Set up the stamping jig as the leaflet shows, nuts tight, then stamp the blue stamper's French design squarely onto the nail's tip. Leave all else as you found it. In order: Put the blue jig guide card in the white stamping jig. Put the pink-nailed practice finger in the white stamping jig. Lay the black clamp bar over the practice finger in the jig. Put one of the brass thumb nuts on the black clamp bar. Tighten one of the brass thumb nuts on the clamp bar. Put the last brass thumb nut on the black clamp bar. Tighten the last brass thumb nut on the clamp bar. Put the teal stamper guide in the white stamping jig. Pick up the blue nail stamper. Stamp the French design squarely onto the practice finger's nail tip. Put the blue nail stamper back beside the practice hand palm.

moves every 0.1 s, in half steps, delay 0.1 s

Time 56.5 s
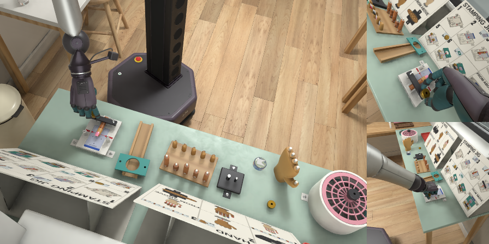C557 R441718399499600499517499401005t504532624i527559625m506545569r490542562l479541556e416596476

Rt511507497i493494497
Rt511509497i494493497
Rt510510497i495492497
Rt509511497
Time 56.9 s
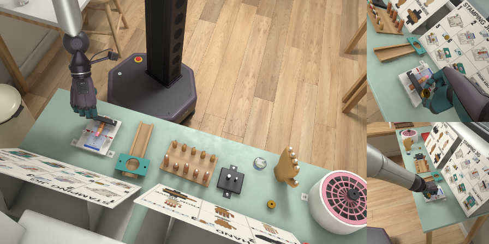C557 R441718399499600499517499401010t512529624i518563625m506545569r490542562l479541556e416597476

Rt505500500i498501500
Rt503497500i498504500
Rt502496500i499505500
Rt498497500i502503500
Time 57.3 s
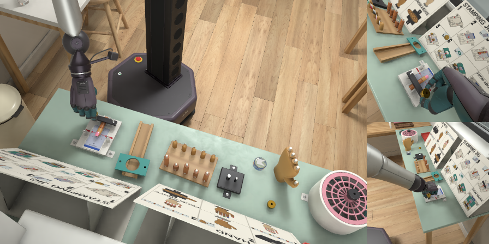C557 R441718399499600499517499401014t517527624i515565625m506545569r490542562l479541556e416597476

Rt490500500i508501500
Rt485504500i514496500
Rt485507500i514493500
Rt492508500i508492500
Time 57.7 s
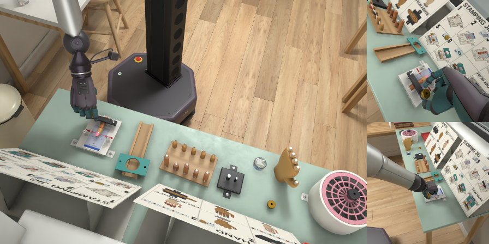C557 R442718399499600499517499401014t506527625i526566625m506545569r490542562l479541556e416596476

Rt501509499i500491499
Rt507511499i495490498
Rt508510498i494490497
Rt508507499i495494498
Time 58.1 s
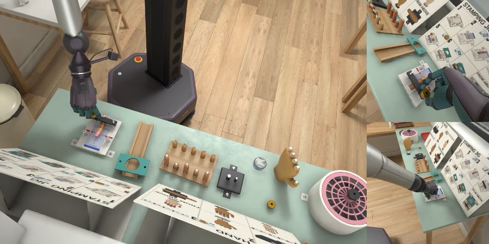C557 R441718399499600499517499401003t502534624i529557625m506545569r490542562l479541556e416596476

Rt509506499
Rt510506499i495495498
Rt511507498i494495497
Rt511508498i493495497
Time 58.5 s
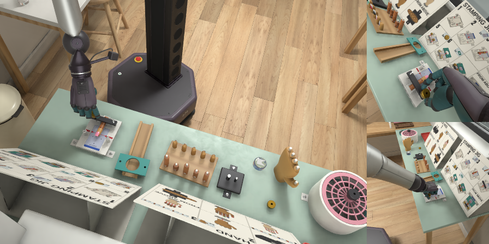C557 R441718399499600499517499401005t505532624i526559625m506545569r490542562l479541556e416597476

Rt511508497i493494497
Rt511509497i494492497
hold
Rt508511497
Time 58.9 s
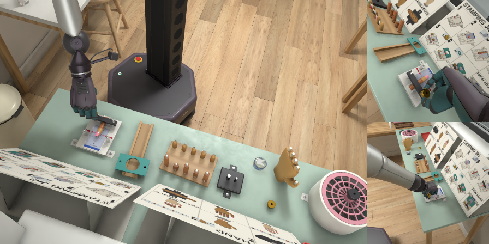C557 R441718399499600499517499401010t513529624i517563625m506545569r490542562l479541556e416597476

Rt503499500i499503500
Rt502496499i499505500
R501498502501502497500t500496500i500505500
Rt494498500i506502500
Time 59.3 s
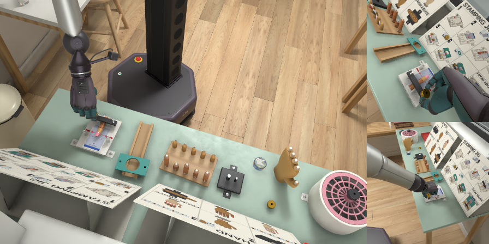C557 R441718399500600499517499401014t517526624i515566625m507545569r490542562l479541556e416597476

Rt487502500i512498500
R499498503500500500500t484507500i515494500
Rt488508500i510493500
Rt497509500i503492499
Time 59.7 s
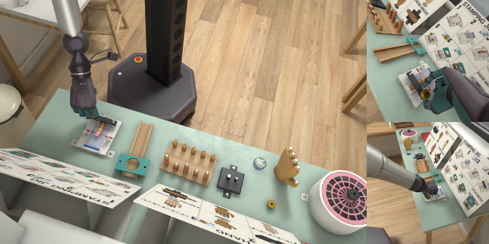C557 R441718398500600499516499401011t503528624i529564625m506545569r490542562l479541556e416597476

Rt504510499i496490498
Rt508511498i494489497
Rt509507499i495493498
Rt509506499
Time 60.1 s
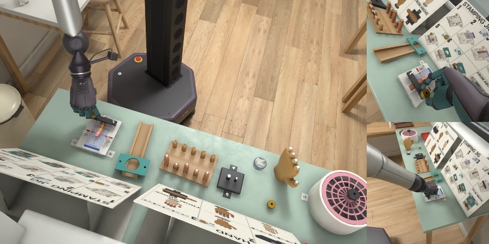C557 R441718399500600499516499401002t502534624i528557625m506545569r490542562l479541556e416596476

Rt510506499i495495498
Rt511507498i495495497
Rt512507498i494495497
Rt512508497i494494497
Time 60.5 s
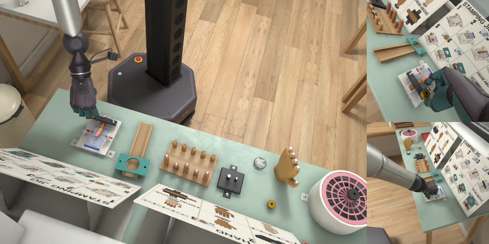C557 R441718398500600499517499401007t506531624i525560625m506545569r490542562l479541556e416596476

Rt511509497i493493497
Rt510510497
Rt508511497i497491498
Rt504500500i498502501
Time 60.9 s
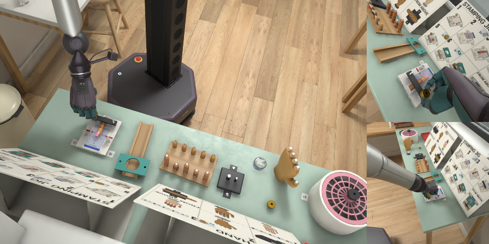C557 R441718398500600499517499401011t514528624i516563625m506545569r490542562l479541556e416597476

Rt503497500i499505501
Rt502496500i499505500
Rt497498499i504503499
Rt489501499i510500499
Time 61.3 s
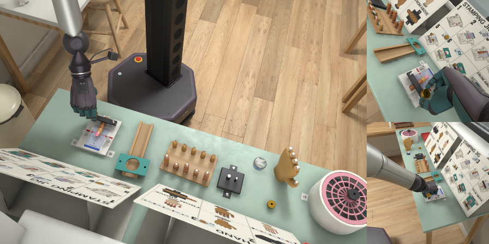C557 R442718398500600499517499401016t517525624i515567625m507545569r490542562l479541556e416596476

Rt484505500i514496500
Rt486507500i513493500
Rt494508500i506492500
Rt502510500i499491499
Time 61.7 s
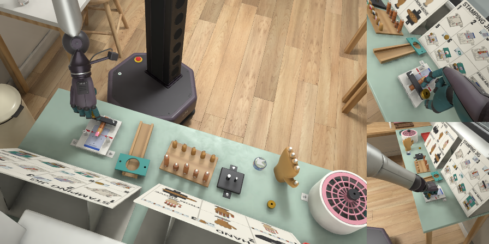C557 R442718398500600499517499401009t501530624i530563625m506545569r490542562l479541556e416596476

Rt507511499i494489497
Rt509508500
Rt509507499i496494498
Rt509506499i495495498
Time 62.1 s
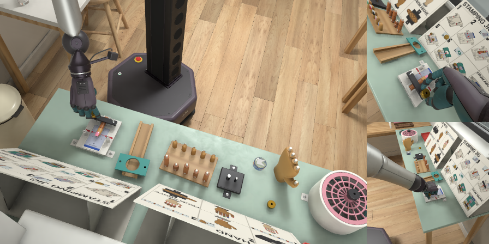C557 R441718399500600499516499401002t502534624i528557625m506545569r490542562l479541556e416596476

Rt510506499i494495498
Rt511507498i494495497
Rt512507497i494494497
Rt512509497i494493497
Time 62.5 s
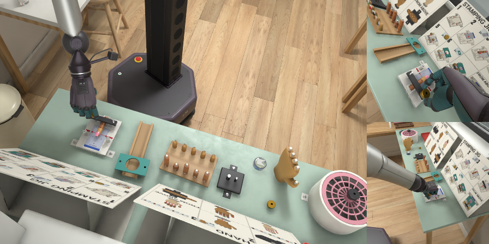C557 R441718398500600499517499401008t506531625i523561625m506545569r490542562l479541556e416596476

Rt511510497i494492497
Rt509511497
Rt505501499i498501500
Rt503498499i499504500
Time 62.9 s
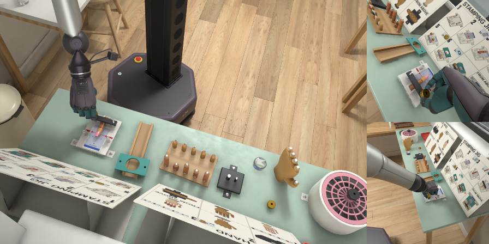C557 R441718398500600499517499401011t515528625i515563625m506545569r490542562l479541556e416596476

Rt502496499i499505500
Rt499497500i501504500
Rt492499500i507502500
Rt486503500i513497500
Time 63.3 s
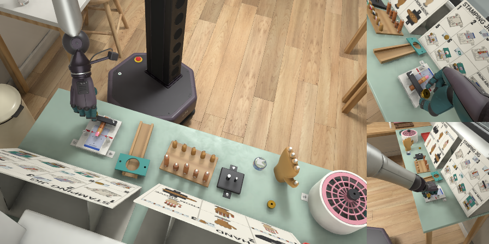C557 R442718398500600499517499401017t516525624i516568625m507545569r490542562l479541556e416596476

Rt484507500i514493500
Rt490508500i509492500
Rt499510500i502492499
Rt506511499i496490498
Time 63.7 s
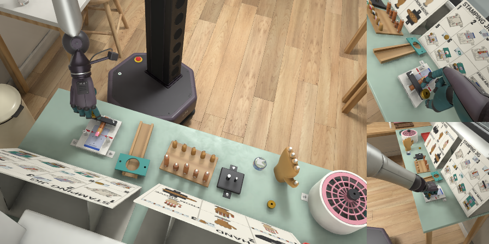C557 R442718398500600499517499401007t500531624i531561625m506545569r490542562l479541556e416596476

Rt508511499i494490497
Rt509507499i495494498
Rt509506499
Rt510506499i495495498
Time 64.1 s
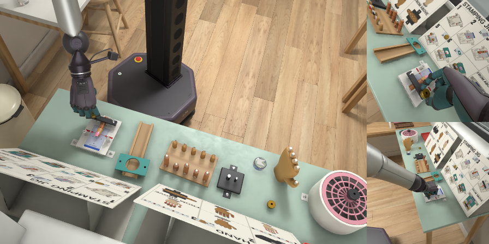C557 R441718399500600499517499401003t502534624i527558625m506545569r490542562l479541556e416596476

Rt511507498i495495497
Rt512507498i494495497
Rt512508497i494494497
Rt511509497i493493497
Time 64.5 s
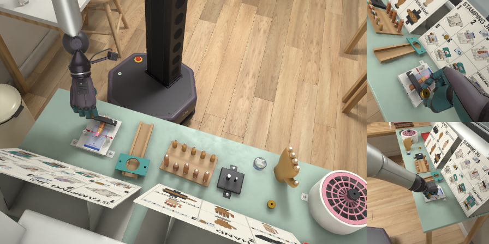C557 R441718398500600499517499401008t508530624i523561625m506545569r490542562l479541556e416596476

Rt510510497i495492498
hold
Rt504500500i499502501
Rt502496500i499505500
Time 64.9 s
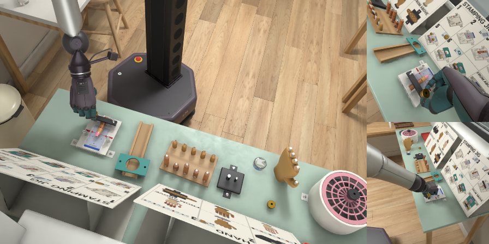C557 R441718399500600499516499401011t516528624i515563625m506545569r490542562l479541556e416596476

hold
Rt495498499i504503499
Rt488502500i511499500
Rt484506500i515495500
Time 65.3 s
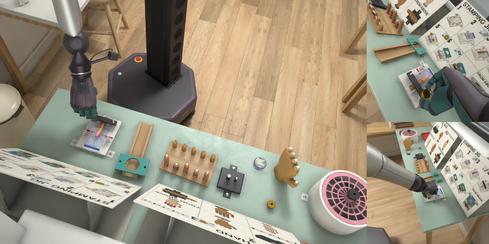C557 R442718398500600499517499401016t514525624i517567625m506545569r490542562l479541556e416596476

Rt488508500i512493500
Rt496508499i505492499
Rt503510499i497491498
Rt507511499i494489498
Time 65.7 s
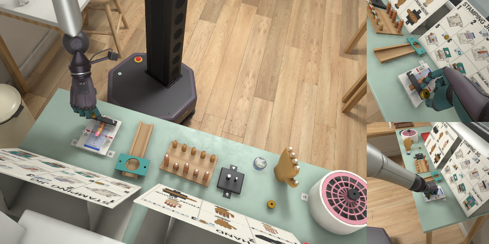C557 R441718398500600499517499401005t501532624i531560625m506545569r490542562l479541556e416596476

Rt509508500i495493499
Ri496494498
Rt510506499i496495497
Rt511507498i495495497
